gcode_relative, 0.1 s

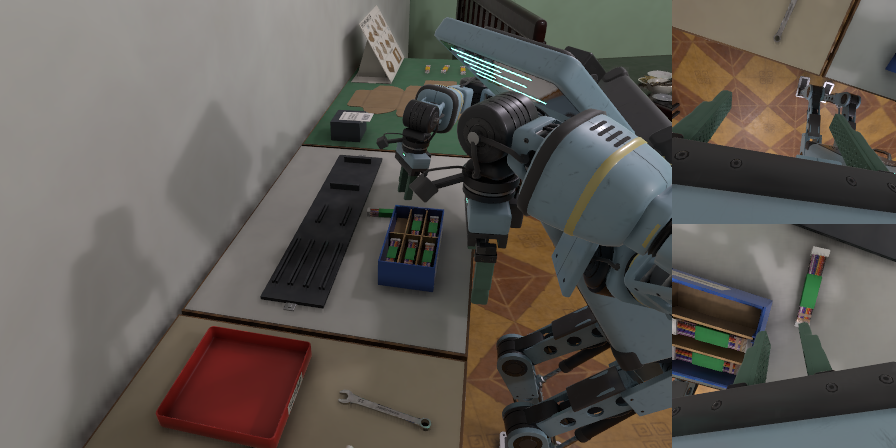R 445 -241 97, 15 7 -99, 43 -90 0, 33. L 314 357 330, 0 0 -100, 0 -100 0, 110. Base. Camera 392 938 781, 17 -82 -55, -98 -18 -4

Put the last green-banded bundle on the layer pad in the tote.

T1 G91 G1 X2.6 Y-4.7 Z-0.4 A-0.1 B-0.6 C-4.0 S33.2
